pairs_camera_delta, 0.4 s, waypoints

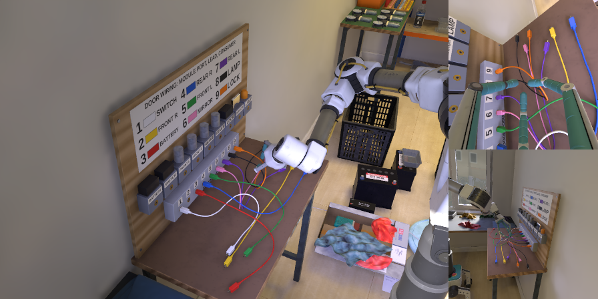R 143 46 1493, -17 15 97, 15 98 -13, 23, tips 0 -18 199, 15 9 199, -15 9 199. Base. Camera 1025, 0 -82 -58

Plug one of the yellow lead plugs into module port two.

position x=+105 y=-43 z=+68 rotation rx=-1.4 ry=+24.2 rz=+17.0 grip=-1 thumb thumb_x=+0 thumb_y=+1 thumb_z=+0 index index_x=+0 index_y=+0 index_z=+0 middle middle_x=+0 middle_y=+0 middle_z=+0 | base forward=+0 left=+0 turn_left=+0.0
